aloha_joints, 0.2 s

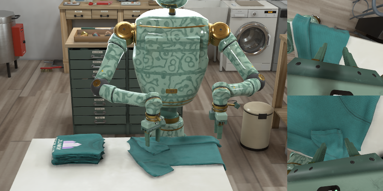R joints 44 27 -71 100 82 -110 58, 376 -103 843, -1 1 -100, 68 -74 -1, 57. L joints 43 36 -53 104 95 -125 7, 421 197 909, 0 1 -100, 100 4 0, 48. Torso joints 405. Base. Camera 2110 -178 1803, -92 2 -38, 2 100 1
[0.744, 0.623, -0.924, 1.815, 1.657, -2.173, 0.122, 0.44, 0.772, 0.468, -1.240, 1.748, 1.435, -1.916, 1.020, 0.52, 0.405, 0.000, 0.000, 0.000]

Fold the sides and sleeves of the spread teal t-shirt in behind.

[0.744, 0.625, -0.924, 1.819, 1.659, -2.174, 0.125, 0.44, 0.772, 0.469, -1.240, 1.751, 1.435, -1.917, 1.023, 0.52, 0.405, 0.017, -0.001, 0.000]
